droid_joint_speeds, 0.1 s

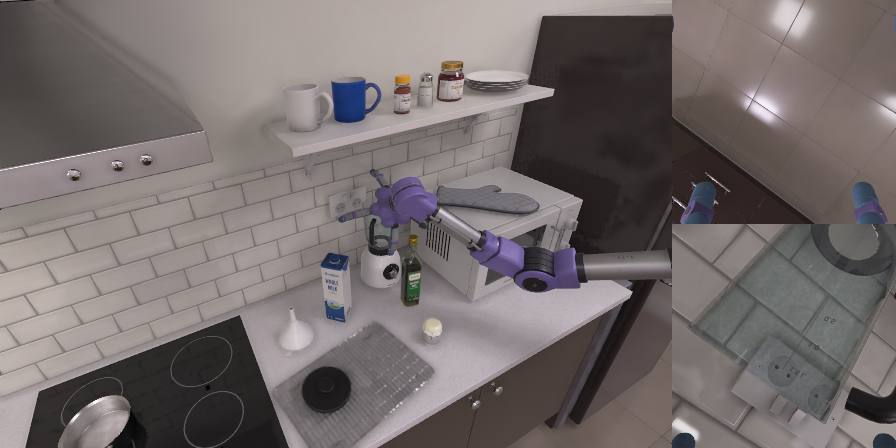R joints 56 29 67 12 -115 -4, 709 -733 1202, 18 -77 -61, 97 22 0, 195, tips 0 -136 160, 137 0 163, 0 138 162, -137 0 162. L joints 23 109 130 -107 94 -72, 468 408 1262, 43 5 -90, 13 -99 1, 195, tips 0 110 179, 110 0 179, 0 -110 179, -110 0 179. Camera 849 305 1816, 1 -85 -53, -100 3 -7

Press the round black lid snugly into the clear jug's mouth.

[0.00, 0.00, 0.00, 0.00, 0.00, 0.00, 0.00, 0.000, 0.010, 0.007, -0.010, 0.000, 0.004, 0.000, -0.010, -0.003, 0.016, 0.000, 0.010, 0.00, 0.00, 0.00, 0.00, 0.00, 0.00, 0.00, 0.000, 0.000, 0.000, 0.000, 0.000, 0.000, 0.000, 0.000, 0.000, 0.000, 0.000, 0.000]
